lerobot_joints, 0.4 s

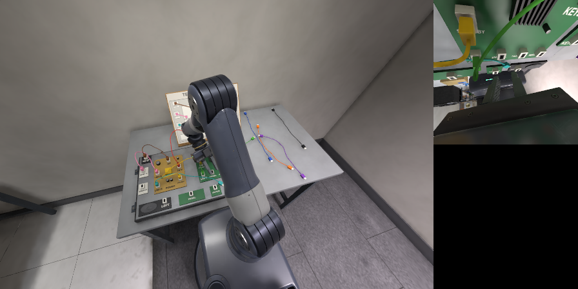R joints -16 47 89 -5 90 -5, 351 62 106, -67 -29 -69, 40 -92 0, 27. Torso joints 502. Base. Head -15 51. Camera 15 135 722, 61 -16 -78, -26 -97 0
{"j1.pos": -15.9, "j2.pos": 47.5, "j3.pos": 89.2, "j4.pos": -5.4, "j5.pos": 89.6, "j6.pos": -5.5, "grip.pos": 25, "t1.pos": 502.3, "forward.pos": 0.0, "left.pos": 0.0, "turn_left.pos": 0.0, "pan.pos": -15.0, "tilt.pos": 50.9}

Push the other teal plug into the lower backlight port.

{"j1.pos": -8.6, "j2.pos": 46.8, "j3.pos": 98.4, "j4.pos": 0.1, "j5.pos": 81.1, "j6.pos": 0.1, "grip.pos": 23, "t1.pos": 502.3, "forward.pos": 0.0, "left.pos": -0.1, "turn_left.pos": 0.0, "pan.pos": -14.9, "tilt.pos": 50.9}
